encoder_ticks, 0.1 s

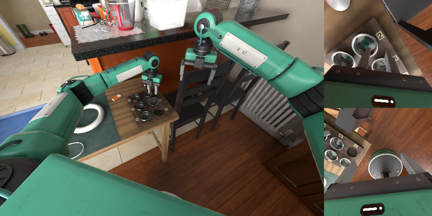R joints 91 11 -72 80 -92 108 -110, 613 17 251, 0 0 -100, 0 -100 0, 110. L joints 72 36 -69 78 73 -97 36, 695 258 60, 0 0 -100, -4 -100 0, 36. Torso joints 550. Camera 132 25 560, 65 20 -74, 29 -96 0
3087,2170,1232,2963,1001,3282,791,110,2867,2460,1262,2941,2882,950,2461,36,550

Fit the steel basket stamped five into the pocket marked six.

3087,2170,1232,2963,1001,3282,791,110,2859,2460,1261,2936,2878,959,2451,36,550
